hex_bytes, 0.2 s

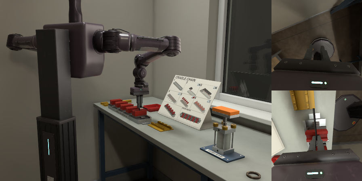R 24 372 1558, 0 100 0, -87 0 -49, 4. L -515 330 1766, -1 100 0, 100 1 8, 26. Base. Camera 471, 0 17 98, 100 0 0

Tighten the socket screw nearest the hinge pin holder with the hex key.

7F77EB8017FE8032F2FEE800800800800800800C46800800800
